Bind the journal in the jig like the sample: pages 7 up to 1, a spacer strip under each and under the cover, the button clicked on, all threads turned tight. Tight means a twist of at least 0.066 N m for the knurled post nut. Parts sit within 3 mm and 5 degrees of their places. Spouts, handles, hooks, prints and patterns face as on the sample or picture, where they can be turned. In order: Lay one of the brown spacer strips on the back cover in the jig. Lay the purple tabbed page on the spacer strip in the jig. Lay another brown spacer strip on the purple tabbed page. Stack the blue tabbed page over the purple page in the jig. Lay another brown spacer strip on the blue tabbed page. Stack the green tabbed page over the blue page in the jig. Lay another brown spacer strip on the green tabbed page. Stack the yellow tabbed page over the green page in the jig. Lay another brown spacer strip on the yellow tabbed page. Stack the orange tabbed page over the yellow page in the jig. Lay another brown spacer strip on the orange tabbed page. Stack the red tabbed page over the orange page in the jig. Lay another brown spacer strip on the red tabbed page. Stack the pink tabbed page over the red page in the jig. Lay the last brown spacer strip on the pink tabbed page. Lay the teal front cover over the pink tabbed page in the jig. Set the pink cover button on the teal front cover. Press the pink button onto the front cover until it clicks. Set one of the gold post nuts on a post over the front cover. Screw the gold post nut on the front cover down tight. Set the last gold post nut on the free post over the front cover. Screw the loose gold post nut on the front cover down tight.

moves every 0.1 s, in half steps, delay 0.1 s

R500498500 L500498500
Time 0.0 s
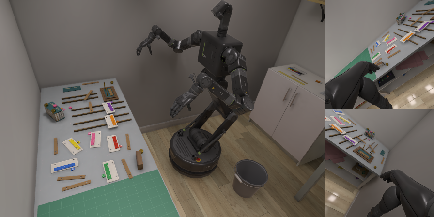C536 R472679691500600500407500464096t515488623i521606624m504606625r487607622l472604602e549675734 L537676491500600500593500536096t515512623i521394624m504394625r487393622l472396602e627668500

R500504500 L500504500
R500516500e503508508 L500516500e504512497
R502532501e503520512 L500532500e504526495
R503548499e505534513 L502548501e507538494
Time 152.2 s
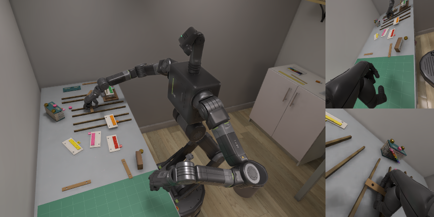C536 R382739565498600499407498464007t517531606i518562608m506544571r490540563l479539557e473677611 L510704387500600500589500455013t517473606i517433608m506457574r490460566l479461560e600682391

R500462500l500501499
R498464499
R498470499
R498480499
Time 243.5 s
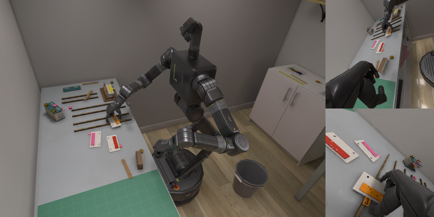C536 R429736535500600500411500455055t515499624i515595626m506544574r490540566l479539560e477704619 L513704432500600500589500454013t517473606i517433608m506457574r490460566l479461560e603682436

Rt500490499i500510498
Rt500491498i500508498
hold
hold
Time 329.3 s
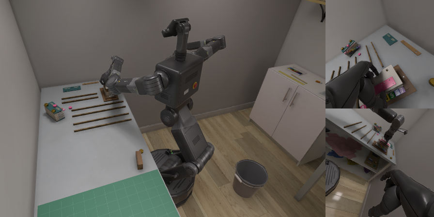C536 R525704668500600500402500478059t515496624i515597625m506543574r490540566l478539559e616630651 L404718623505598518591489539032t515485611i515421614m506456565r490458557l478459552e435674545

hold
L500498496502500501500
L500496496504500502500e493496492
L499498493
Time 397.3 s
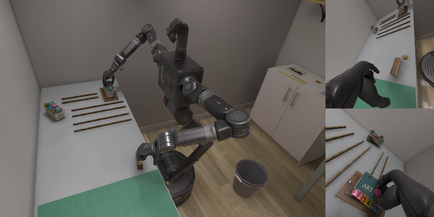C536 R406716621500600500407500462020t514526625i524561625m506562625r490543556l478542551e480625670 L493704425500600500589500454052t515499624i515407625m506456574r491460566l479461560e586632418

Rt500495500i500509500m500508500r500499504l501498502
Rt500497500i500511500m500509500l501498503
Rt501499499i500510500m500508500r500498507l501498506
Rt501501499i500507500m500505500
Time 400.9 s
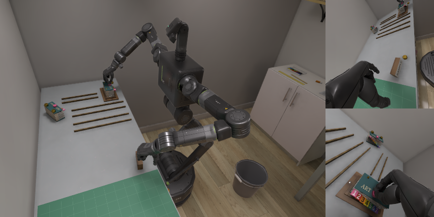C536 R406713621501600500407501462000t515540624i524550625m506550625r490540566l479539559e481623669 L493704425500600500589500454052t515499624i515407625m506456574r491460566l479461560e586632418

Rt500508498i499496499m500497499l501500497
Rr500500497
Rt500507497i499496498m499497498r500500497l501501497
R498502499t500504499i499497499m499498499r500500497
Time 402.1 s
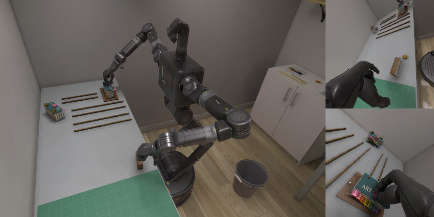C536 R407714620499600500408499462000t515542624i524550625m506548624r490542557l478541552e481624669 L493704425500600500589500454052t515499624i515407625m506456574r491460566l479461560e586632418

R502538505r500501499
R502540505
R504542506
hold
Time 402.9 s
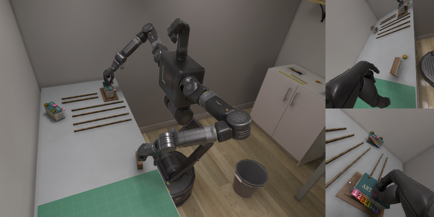C536 R407714620499600500408499462000t516543623i525550625m506548624r490542556l478542551e481624669 L493704425500600500589500454052t515499624i515407625m506456574r491460566l479461560e586633417

R498504504
R496496503
R497492501t501510496i497494498m499496498r500501500
Rt500503498i499500499m500502499r500500502l500499501
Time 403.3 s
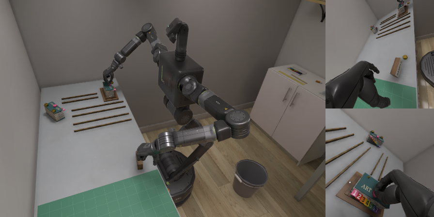C536 R406713621501600500408501462000t516543623i524550625m506549625r490543556l478542551e481623669 L493704425500600500589500454052t515499624i515407625m506456574r491460566l479461560e586632418

Rt500491501i501510501m500512501r500499504l501497503
R498498499t499483501i501514500m501519501r500499506l501498507
Rt499483501i500516500m500517501r500499504
Ri499511500l500500504
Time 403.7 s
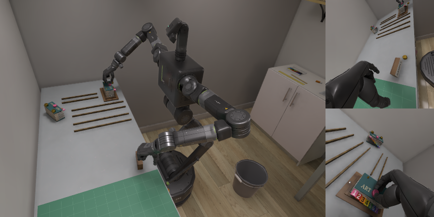C536 R406713621501600500408500462020t515529624i525563625m507566625r490541562l479539557e481622669 L493704425500600500589500454052t515499624i515407625m506456574r491460566l479461560e586632418

Rr500500502
Rr500500502l500500502
Ri500501500r500500502
Rr500500502
hold
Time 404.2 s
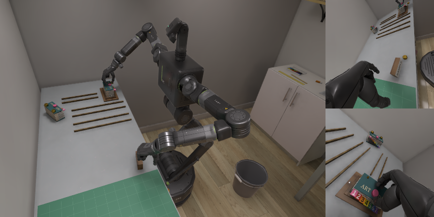C536 R406713621501600500408501462029t515525624i524569625m507569625r490541565l479539560e481622669 L493704425500600500589500454052t515499624i515407625m506456574r491460566l479461560e586632418

R498502499r500499501
R498508499r500499501
R499514497
R497518496
R497514496
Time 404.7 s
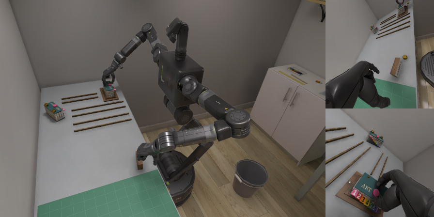C536 R407715621501600500408501462030t515525624i524569625m507569625r490540566l479539560e480624669 L493704425500600500589500454052t515499624i515407625m506456574r491460566l479461560e586632418

R496510498
hold
hold
R500502500t500502500i500498500m500498500
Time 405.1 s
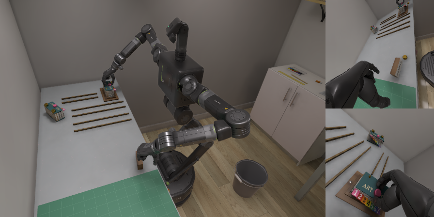C536 R406716620500600500408500462029t515525624i524569625m507569625r490540566l479539560e480625669 L493704425500600500589500454052t515499624i515407625m506456574r491460566l479461560e586632418

Rt500504500i500495500m500495500
hold
Rt500499500i500495500m500495500
Ri500495500m500495500
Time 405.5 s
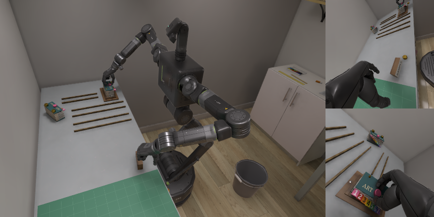C536 R406716620500600500408500462023t515527624i524565625m506565625r490540566l479539560e480625669 L493704425500600500589500454052t515499624i515407625m506456574r491460566l479461560e586632418

Ri500494500m500495500
Ri500494500m500495500
Ri500494500m500497500
Ri500494500m500501500
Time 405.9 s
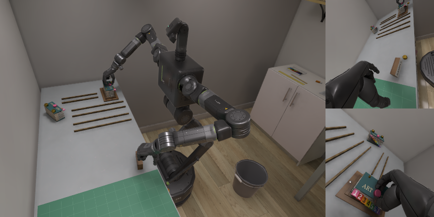C536 R406716620500600500408500462020t515525624i524559626m507560626r490540566l479539560e480625669 L493704425500600500589500454052t515499624i515407625m506456574r491460566l479461560e586632418

Ri500493499
R500504500t500503500i499497499m500497499
Rt501508499i498496498m500495498r500500499l500500499
Rt501513497i498495497m499493497r500500497l501500497
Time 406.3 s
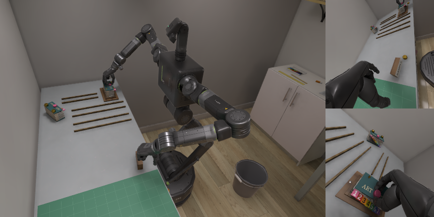C536 R406716620500600500408500462018t515525624i524556626m507559625r490540566l479539560e480625669 L493704425500600500589500454052t515499624i515407625m506456574r491460566l479461560e586632418

Rt502514497i498494498
Rt501514497i499493498m499493498r500500497l501500497
Rr500500497l500500498
Rr500500497l500500498
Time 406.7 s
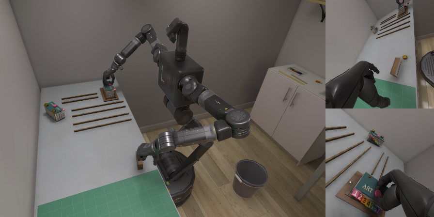C536 R406716620500600500408500462016t515527624i524556626m506559625r490540562l479539556e480625669 L493704425500600500589500454052t515499624i515407625m506456574r491460566l479461560e586632418

Rm500493497r500500497l500500498
hold
Rr500501497l500501498
hold
R499500502l500501498
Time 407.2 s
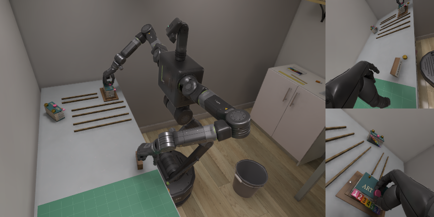C536 R406716620500600500408500462015t515527624i524555626m506558625r491541558l479540553e480625669 L493704425500600500589500454052t515499624i515407625m506456574r491460566l479461560e586632418

R499498502r499501498l500501498
R499494502
R498492499t500509498i498495498m500495498r499501499l500501499
R498492499r500502499
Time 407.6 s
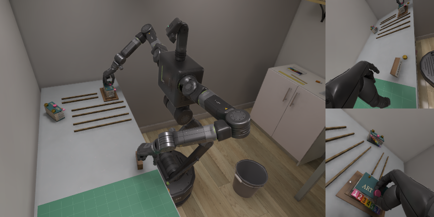C536 R406716621501600500408501462015t515527624i524555626m506559625r490541556l478541551e480624669 L493704425500600500589500454052t515499624i515407625m506456574r491460566l479461560e586632418

hold
hold
hold
R498498499
hold
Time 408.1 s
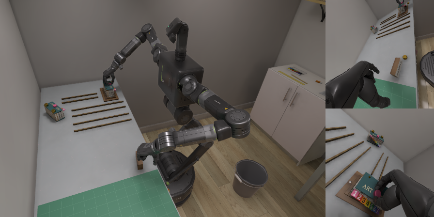C536 R406715621501600500408501462016t515526624i524556626m506559626r490543556l478542551e480624669 L493704425500600500589500454052t515499624i515407625m506456574r491460566l479461560e586632418

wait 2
R498500499
R498502499
R498506499
R498510499
R498508499
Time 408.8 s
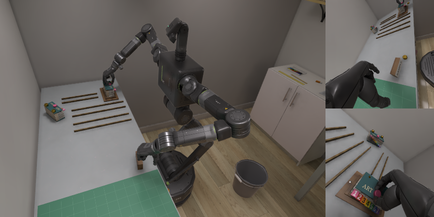C536 R406716621501600500408500462016t515526624i524556626m506559626r490543556l478542551e480625669 L493704425500600500589500454052t515499624i515407625m506456574r491460566l479461560e586632418

R498506499
hold
R500504500t500512497m500494498
Rt500514496m500494497
R500504500500500500500i499494498m500493497
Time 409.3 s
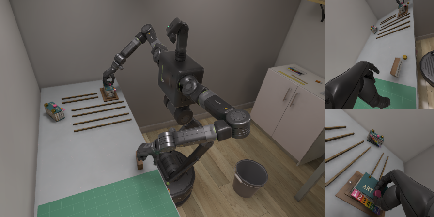C536 R406716620500600500408500462016t514526624i524555626m507558625r490543556l478542551e480625669 L493704425500600500589500454052t515499624i515407625m506456574r491460566l479461560e586632418

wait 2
Rm499493497
Rt500507499i499497499m499496499
Rt500501500i499500500m501500500
Rt500499500i500501500m501501500
Rt500499500i500502500m500502500
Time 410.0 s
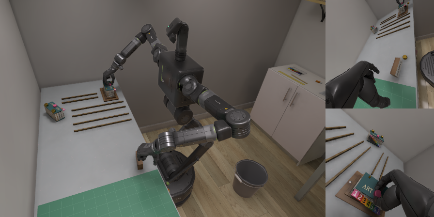C536 R406716620500600500407500462018t514525624i524556626m507560625r490543556l478542551e480625669 L493704425500600500589500454052t515499624i515407625m506456574r491460566l479461560e586632418

Rt500498500i500503500m500502500
Rt500497500i500504500m500503500
Rt500493500i501515500m500512500r500498504l501498502
Rt501495500i501518500m499514500l500499503
Rt501499500i500518500m499513500r500498507l501498506
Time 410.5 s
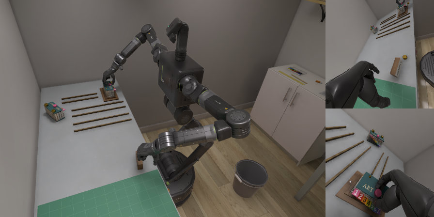C536 R406717621500600500407500462034t514519624i524567625m507569625r490541558l478540553e480625669 L493704425500600500589500454052t515499624i515407625m506456574r491460566l479461560e586632418

Rt501503500i499513500m499508500l500499504
Rr500500503
Ri500504500r500500502l500500502
Rt500501500i500501500m500500501r500500502
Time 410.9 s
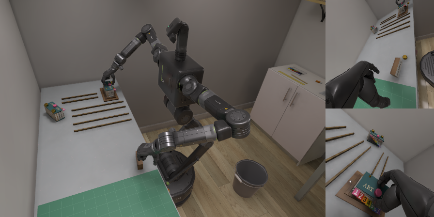C536 R406717621500600500407500462040t515522624i523578625m506576624r490541563l478539557e480625669 L493704425500600500589500454052t515499624i515407625m506456574r491460566l479461560e586632418

Ri501499501m500499501r500500502
Ri501498501m500499501r500500502l501500501
Ri501497501m500498501
Ri500496500l500500501
Ri500496500m501498501
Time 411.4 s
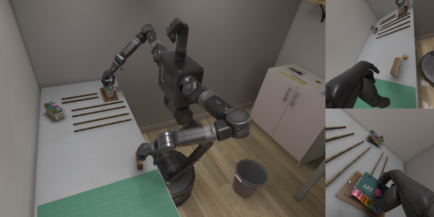C536 R406716621500600500407500462037t515522624i524576626m506573625r490541566l479539559e480625669 L493704425500600500589500454052t515499624i515407625m506456574r491460566l479461560e586632418

Ri500496500
Ri500496500m501499500
Rm500499500
R501502498501500498500i500499500
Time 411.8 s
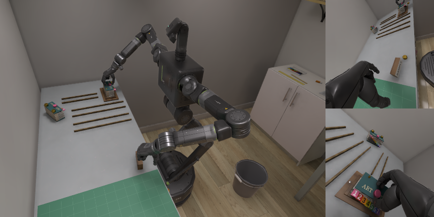C536 R406716621499600500407499462034t515522624i524571625m507572625r490541566l478539559e480625669 L493704425500600500589500454052t515499624i515407625m506456574r491460566l479461560e586632418

R499494497m500499500
R498476499
R498454499e519480502
R497440505500502500500t500502500i500499500m500498500e524468500
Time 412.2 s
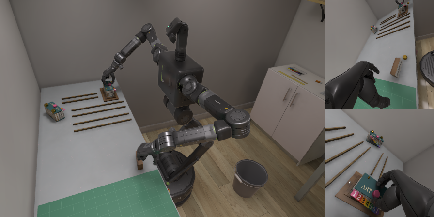C536 R406712621500600500407500462034t515522624i524571625m507571625r490541566l478539559e482623669 L493704425500600500589500454052t515499624i515407625m506456574r491460566l479461560e586632418

R495436515500506500500t500507499i500496499m500496499r500500499l501500499
R493450539501514498500t500502500i500499500m500499500r500499500l501500500
R489472561500524500500
R484506590500532500500
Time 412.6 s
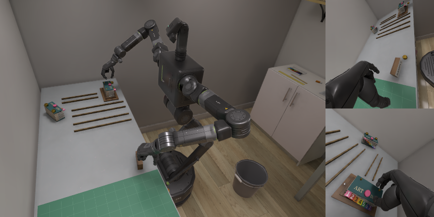C536 R405702628500600500404500471029t515526624i524569625m507569625r490540566l479539559e487615669 L493704425500600500589500454052t515499624i515407625m506456574r491460566l479461560e586632418

R480546612500540500500
R478576620501542498500t500499500r500501500
R479588614500542500500
R482584598500536500500
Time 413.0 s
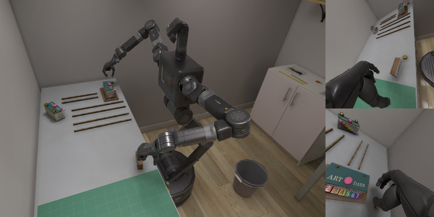C536 R401715651501600500400501499030t515524624i524569625m507570625r490540566l479539559e485620670 L493704425500600500589500454052t515499624i515407625m506456574r491460566l479461560e586632418

R486570571502526501500
R491554547503516499500
R494538522502508501500
R497524507
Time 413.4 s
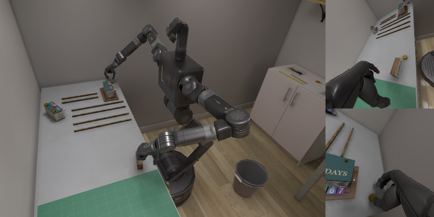C536 R400727662501600500401501512030t515524624i524569625m507570625r490540566l479539559e482627670 L493704425500600500589500454052t515499624i515407625m506456574r491460566l479461560e586632418

R496516498
R498510499
R499508497
hold
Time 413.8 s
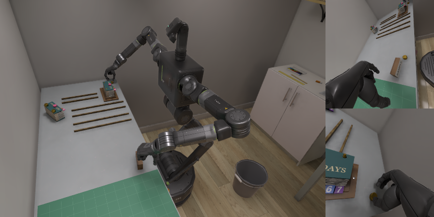C536 R400729662500600500401500512030t515524624i524569625m507570625r490540566l479539559e481629671 L493704425500600500589500454052t515499624i515407625m506456574r491460566l479461560e586632418

hold
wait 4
R504502502t500497500i500503500m500503500
R512506503
R512514503
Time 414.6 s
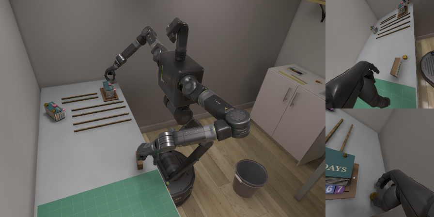C536 R400730662500600500401500512033t515523624i524571625m507571625r490540566l479539559e481629671 L493704425500600500589500454052t515499624i515407625m506456574r491460566l479461560e586632418

R508522502i500501500
R504528500
R501528498
R498520499500502500500
